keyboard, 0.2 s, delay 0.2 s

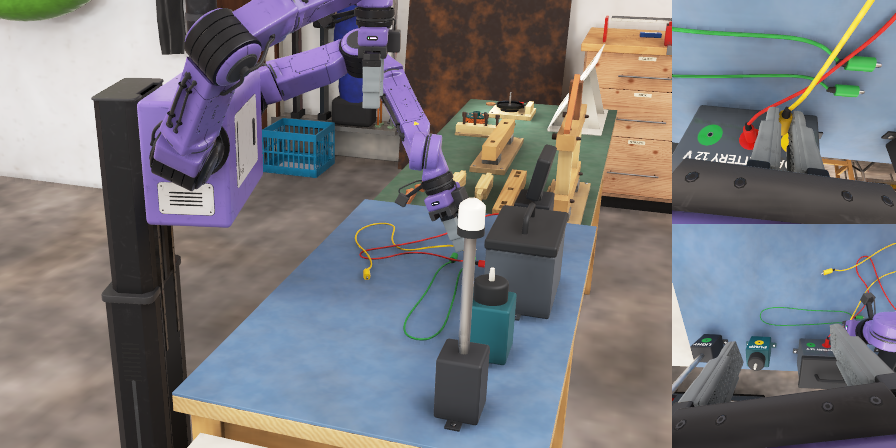R 67 332 1510, 0 100 0, 11 0 99, 94. L 267 685 1672, 39 90 -20, 45 0 89, 13. Base. Camera 1610, 0 36 93, 100 0 0

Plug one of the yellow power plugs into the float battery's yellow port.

L> d1 x13
